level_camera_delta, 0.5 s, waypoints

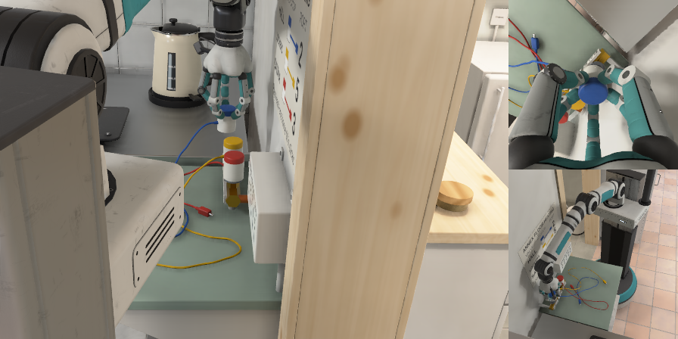R -36 455 1155, 0 100 0, 99 0 -17, 34, tips 0 -24 146, 22 -7 146, 15 21 146, -16 22 146, -24 -7 145. Base. Camera 625, 3 46 89, 100 -6 0

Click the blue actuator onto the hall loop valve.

R514497497500507500486t500530480i461512469m475466468r525465467l539512470 B500500500
